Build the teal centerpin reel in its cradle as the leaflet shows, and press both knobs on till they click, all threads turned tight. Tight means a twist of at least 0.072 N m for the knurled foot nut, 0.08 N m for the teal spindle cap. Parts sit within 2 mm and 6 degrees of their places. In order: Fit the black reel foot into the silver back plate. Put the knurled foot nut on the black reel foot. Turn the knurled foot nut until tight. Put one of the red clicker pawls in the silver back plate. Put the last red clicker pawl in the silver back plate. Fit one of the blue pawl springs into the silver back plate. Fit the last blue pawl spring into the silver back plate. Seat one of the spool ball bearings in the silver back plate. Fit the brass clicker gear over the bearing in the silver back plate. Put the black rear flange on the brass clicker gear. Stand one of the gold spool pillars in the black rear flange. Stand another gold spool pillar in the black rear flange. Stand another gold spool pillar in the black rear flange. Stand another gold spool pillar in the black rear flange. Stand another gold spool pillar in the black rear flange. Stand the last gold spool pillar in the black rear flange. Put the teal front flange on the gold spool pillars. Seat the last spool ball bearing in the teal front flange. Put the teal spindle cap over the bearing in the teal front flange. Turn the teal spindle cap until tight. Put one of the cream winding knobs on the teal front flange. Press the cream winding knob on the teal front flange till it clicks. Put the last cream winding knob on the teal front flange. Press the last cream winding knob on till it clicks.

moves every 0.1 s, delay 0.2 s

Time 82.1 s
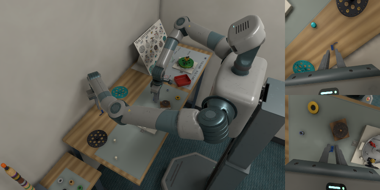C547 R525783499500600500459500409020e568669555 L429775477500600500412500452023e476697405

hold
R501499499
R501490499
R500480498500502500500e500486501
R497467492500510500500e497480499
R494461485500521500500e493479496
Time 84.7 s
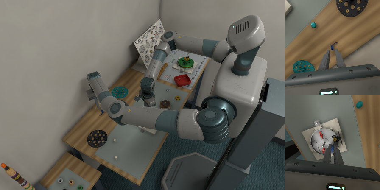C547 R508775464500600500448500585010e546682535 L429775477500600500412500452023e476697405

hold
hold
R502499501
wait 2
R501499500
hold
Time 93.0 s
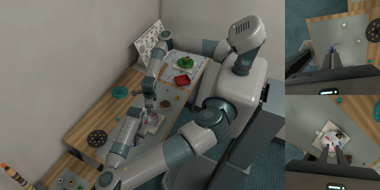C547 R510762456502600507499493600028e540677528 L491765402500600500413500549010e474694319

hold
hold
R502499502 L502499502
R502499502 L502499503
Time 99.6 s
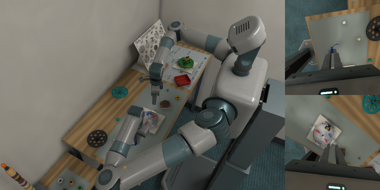C547 R520754473499600500506500600028e555672546 L493765405500600500413500549010e473696321

R543517579500522500500e585503542 L539506566
R542520578500521500500e587505536 L541507571
R542524577501520500500e585506529 L543508571
R539530571501518500500e577508521 L541510568
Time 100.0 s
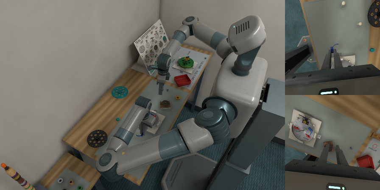C547 R533759498499600499529501596028e581672562 L503767422500600500413500549010e470703341

R535535563501515500500e566509514 L537513561
R525535544500510500500 L527516545
R515531526501506500500 L517518527
R507521511 L508514512
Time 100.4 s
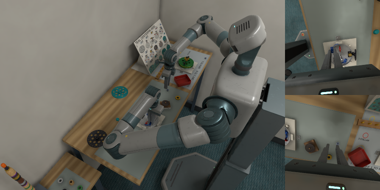C547 R545768520499600499546501589028e607674570 L515771443500600499413500549010e472711368

R502511503 L503508504
hold
hold
hold
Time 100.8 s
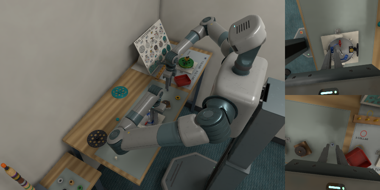C547 R548775525500600500549500587028e613677570 L518775448500600500413500549010e475715376

hold
hold
hold
R500498497 L500499497
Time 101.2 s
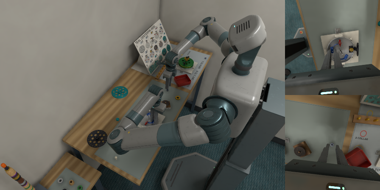C547 R548775525499600500549500587028e613678570 L518775449500600500413500549010e475715376

R499498496 L499499496
hold
hold
hold
hold
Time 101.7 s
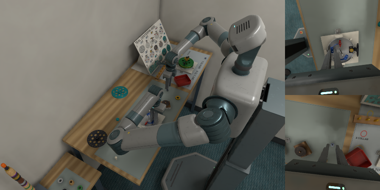C547 R547775524499600500549500587028e612678570 L518775448500600500413500549010e475715375

R501504499 L501502498500501500500
R501509499 L501505498
R501514499500501499500 L501508498
R501517499 L501509499
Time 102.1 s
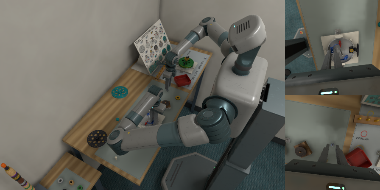C547 R547776524499600500549500587028e612678570 L518776448500600500413500550010e475715375

R500517499 L501510499
R500516499500500500500 L501509499
R501511499 L501507499
R501506498
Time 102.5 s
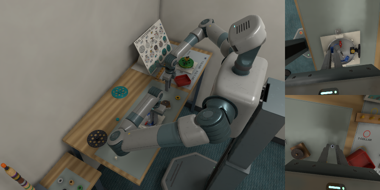C547 R547781524500600500550500587028e611680570 L518779448500600500413500550010e475716375

hold
hold
hold
R500499499500500500472
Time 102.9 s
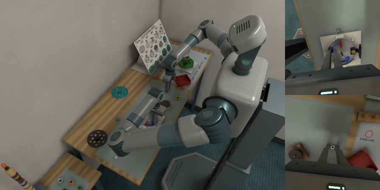C547 R548783524500600500550500587028e611682569 L518780448500600500413500550010e476717374

hold
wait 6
R501499500
hold
hold
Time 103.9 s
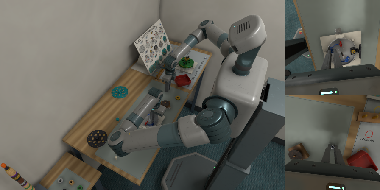C547 R547783524500600500550500587015e611682569 L518780448500600500413500550010e476717374

hold
hold
L500501499500500500510
L500501499500500500504
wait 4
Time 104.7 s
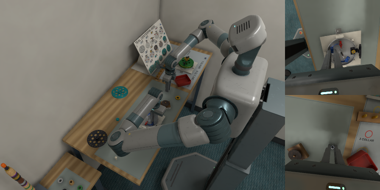C547 R548783524500600500550500587015e611682569 L518780448500600500414500550010e476717374

hold
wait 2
L501498501
L501496501
L501493501
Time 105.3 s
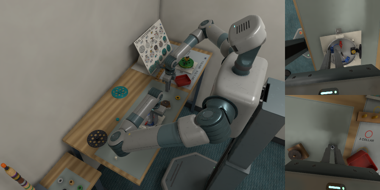C547 R548783524500600500550500587015e611682569 L518780448500600500414500550014e476717374

R500494499 L500488500
R500485498e499490502 L500481499
R496473491500499500500 L498470496501499500500
R490462478500497500500 L495457491501498500500
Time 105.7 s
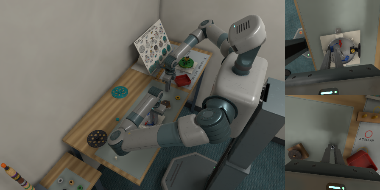C547 R548783524500600500550500587015e611682569 L518778448500600500413500550014e476716375

R481459461500493500500 L482454481500494500500
R471462443500489500500e442490488 L464461467500488500500
R465468431500485500500 L447475456500482499520
R461474423500483499500 L435487452500477499500
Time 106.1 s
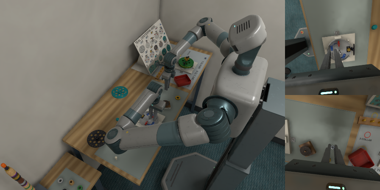C547 R544772518500600500546500589015e607678570 L515766446500600501412499547014e473711374

R460478420500481500500e414499464 L429494453500474500500
R460481419500480500500e414497458 L425499458499471500500
R461484419500480500500 L422502463499469500500
R460486419500481500500 L420505468500468500500e502485455
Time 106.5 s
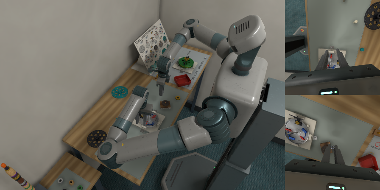C547 R531764495501600500529500596015e583677563 L495762432500600501403500525034e468704354

R461489420499482500500 L418508473500468501500e502487467
R462494423499484501500 L417509478500468501500
R468500435499488501500 L417511484500469501500
R478508453499492501500 L416513491500471501500
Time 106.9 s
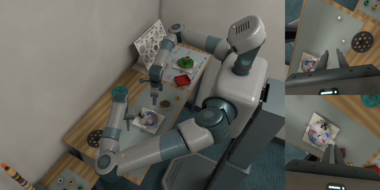C547 R518760470501600500509500600015e557676547 L470764423501600500400501490034e469700339

R488511472 L419515497500474501500
L424518503500478501500
R499504496 L438520506500483501500
L458521506500489502500
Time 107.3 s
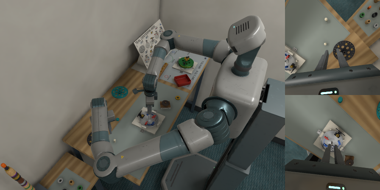C547 R511763455501600500500500600015e544679532 L443768419502600500408502460034e469698337

L476518504
L490512502
hold
hold
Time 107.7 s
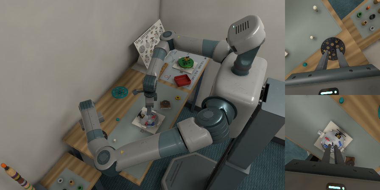C547 R510763455500600499500501600015e543680531 L430774421501600501414501449034e468700344

hold
hold
hold
hold
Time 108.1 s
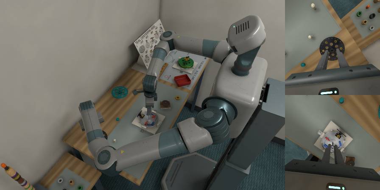C547 R510763455500600499500501600015e543680531 L429775421500600501414500449034e468701345

hold
R502500501 L503498502
L503498503
hold
R502499501
hold
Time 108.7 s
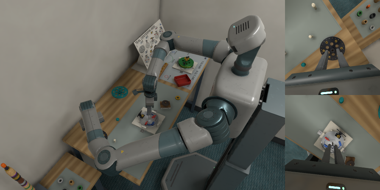C547 R511763455500600499500501600015e543680532 L429775422500600501414500449034e468701345

hold
R502502500
R502505501
R502508501
R502510501
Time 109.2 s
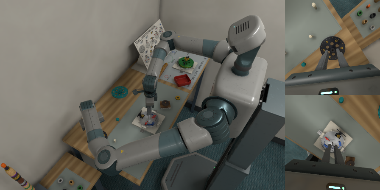C547 R511764455500600500500500600015e543680532 L429775422500600501414500449034e468701346

R502511500
R501511500
R501508500
hold
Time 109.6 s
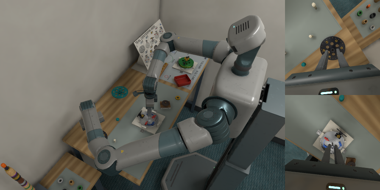C547 R511767455500600499500501600015e544682532 L429775422500600501414500449034e468701346

hold
hold
hold
R502501500500500500510
R502501500500500500507
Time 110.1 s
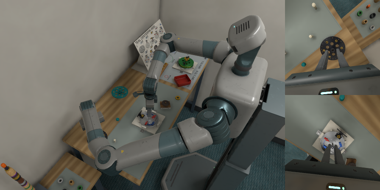C547 R511768455500600499500501600015e544683531 L429775422500600501414500449034e468701346

hold
hold
R502498500
R501494501
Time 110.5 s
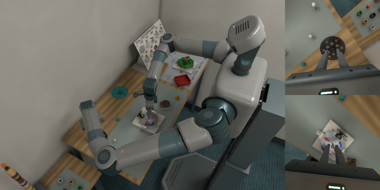C547 R511769455500600499500501600022e544683531 L429775422500600501414500449034e468701346

R501489501501500500500
R501489501
hold
hold
hold
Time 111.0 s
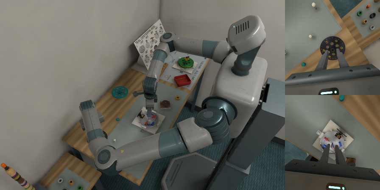C547 R511767455500600500500500600022e544682531 L429775422500600501414500449034e468701345

R501499500500500500489
hold
hold
hold
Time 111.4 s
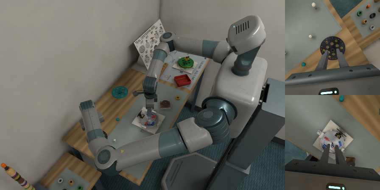C547 R511766455500600500500500600013e543681531 L429775422500600501414500449034e468701345

R502500501
R502502501
R502505501e500501500
R501509500
R501512500
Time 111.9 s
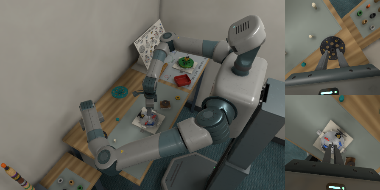C547 R511766455501600500500500600011e543682531 L429775422500600501414500449034e468701346

R501517500
R501520501
R501523501
R501525501500500500500
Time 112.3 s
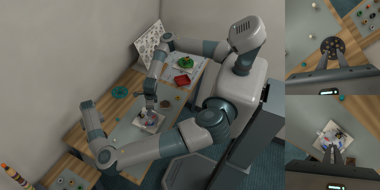C547 R511768455500600500500500600011e543682531 L430775422500600501414500449034e468701346

R502525501
R503525501
R503524501
R503523501
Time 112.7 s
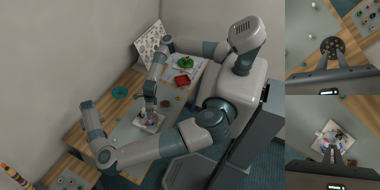C547 R510773455500600500500500600011e544686530 L429775422500600501414500449034e468701346

R502518500500500500497
hold
R502513501500500500503
hold
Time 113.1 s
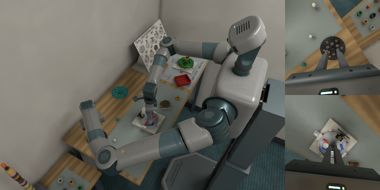C547 R511777455500600500500500600008e544688530 L430775422500600501414500449034e468701346

hold
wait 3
R502504501
R502497501500500499515
R503495501
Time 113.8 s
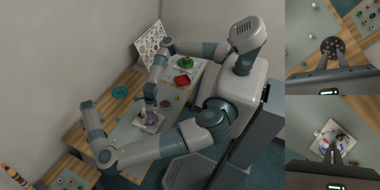C547 R511777455500600500500500600009e544689530 L430775422500600501414500449034e468701346

R502495498
hold
R502495499500500501500
R502489500
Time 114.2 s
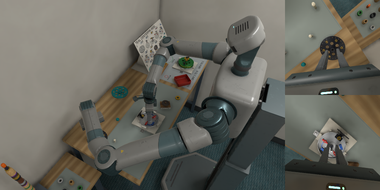C547 R511777455501600500500500600024e544688530 L429776422500600501414500449034e468701346

R501478501e498484503
R501459501e497471506
R503442504
R508438521500500499500
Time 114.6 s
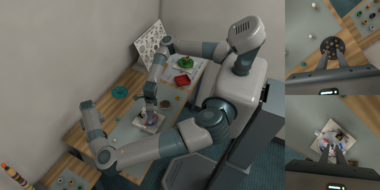C547 R511774455500600500500500600024e544686530 L429775422500600501414500449034e468701345

R516444542500500498500
R527461562500500496500
R537479573500500496526
R547495575500500495500e564489555
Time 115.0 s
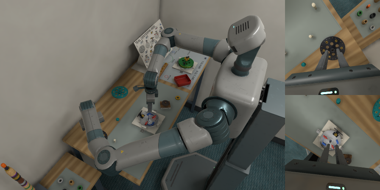C547 R512756460500600500500500600024e546674536 L429775422500600501414500449034e468701346

R555506572500500495500
R562514565500499494500
R568520558500499494500
R572526550501500494500
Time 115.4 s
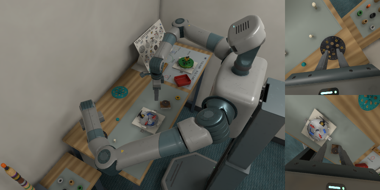C547 R525752482505600500500500600050e565669553 L429775422500600501414500449034e468701346

R574531542501500495500e570513528
R573537532501500496500e564516521
R567540523500500496500
R550538514
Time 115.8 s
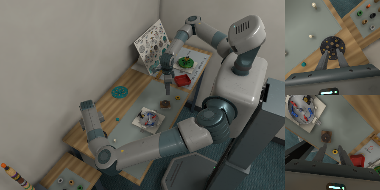C547 R546760499510599500499500600050e589673565 L430775422500600501414500449034e468701345

R531533507
R515522503
hold
hold
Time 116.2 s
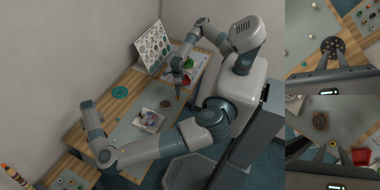C547 R563771505513599500499500600050e604678569 L430775422500600501414500449034e468701346

R501501499
hold
hold
hold
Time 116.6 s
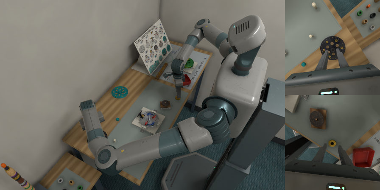C547 R565775505514599500499500600050e605680569 L430775422500600501414500449034e468701346

hold
R500500498
hold
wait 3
R501504499
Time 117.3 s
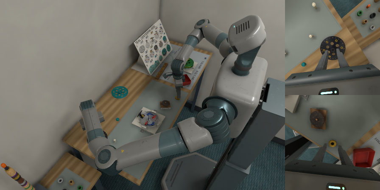C547 R565775505514599500499500600050e604680569 L430775422500600501414500449034e468701346

R501510499
R501516499
R501519499
R501519500
R501518500501500500500
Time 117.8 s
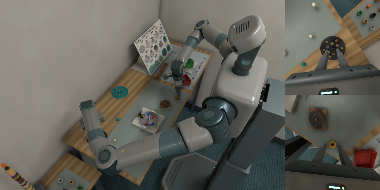C547 R565778505514599500499500600050e604682568 L430775422500600501414500449034e468701346

R501512500
R501507499500500500460
R501502499500500500460
R501500500500500500460
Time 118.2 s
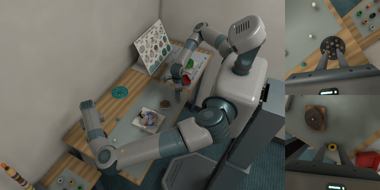C547 R565783505514599501499500600050e603686567 L430775422500600501414500449034e468701346

hold
R501498500e497496500
R501491500
R499482498500499500500
R491469490500494500500
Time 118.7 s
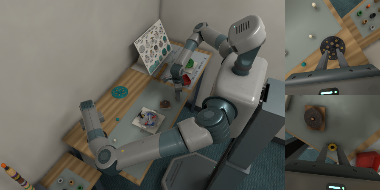C547 R565784505514599500499500600036e603686567 L429775422500600501414500449034e468701346

R481460480500488500500
R466459466500478500500e439481484
R454465454500468500500e418483472
R445471446500459500500e405484459
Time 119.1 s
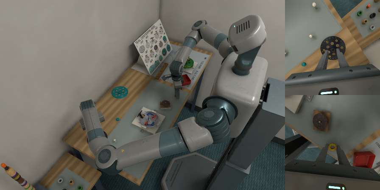C547 R561775502514599501492500600036e600682567 L430775422500600500414500449034e468701346

R441476442500453500500e405485451
R440479440500449500500e410484445
R440482440500447500500e417483440
R440484439500448500500
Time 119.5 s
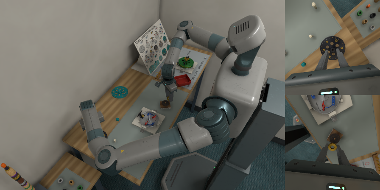C547 R544766486512599507451500587036e573677557 L429776422500600500414500449034e468701346

R439487440499450500500
R441492442499456500500
R446497447499463501500
R460505459499474501500
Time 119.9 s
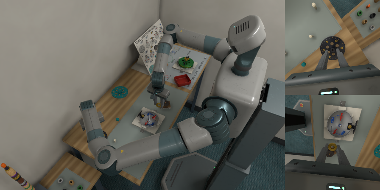C547 R525761468508599513412500548036e548672538 L429775422500600501414500449034e468701346

R474510473500484501500
R487510487500492501500
hold
hold
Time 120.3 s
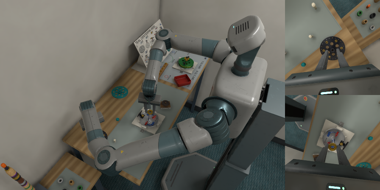C547 R512763455504599514402501522036e536672523 L429775422500600501414500449034e468701346

hold
hold
hold
hold
R502499501
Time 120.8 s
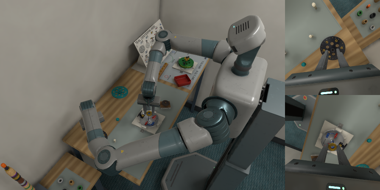C547 R511764454503599514402500520036e535673522 L429775422500600501414500449034e468701346

R503499502
hold
hold
hold
hold
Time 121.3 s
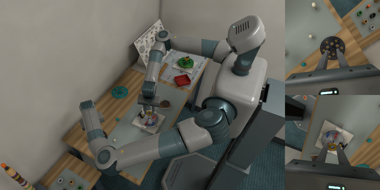C547 R511764455503599514402500520036e535673522 L429775422500600501414500449034e468701346

R501501500 L502503499500499500500
R501504500 L502507499
R501507500 L501512499
R501509500 L501515500
R502511500 L501516500499500500500
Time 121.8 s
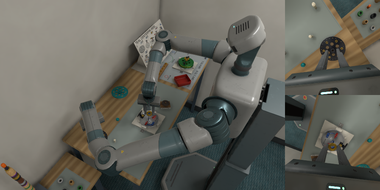C547 R511765455503599514402500520036e535673522 L430777422500600501414500449034e468701345

R502512500 L501514500
R502516500 L501509500
R501519500 L502504500500500500466
R501520500
